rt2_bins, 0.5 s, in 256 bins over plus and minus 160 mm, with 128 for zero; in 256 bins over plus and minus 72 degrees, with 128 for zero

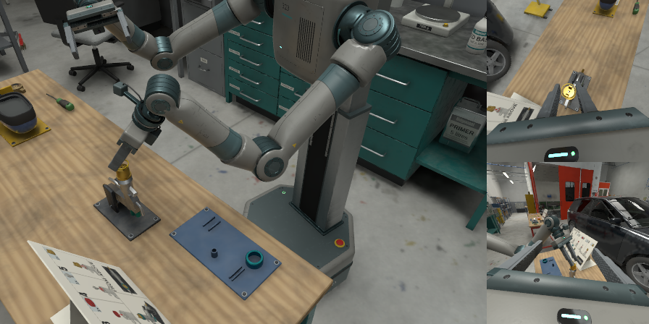R 670 -161 464, 22 96 -19, 96 -25 -15, 128. L 748 32 246, 39 -42 -82, -74 -68 0, 38. Base. Camera 921 822 889, -44 -61 -66, -82 58 1

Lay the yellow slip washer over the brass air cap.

0 128 128 128 128 128 128 0 128 128 108 128 128 128 185 128 128 128
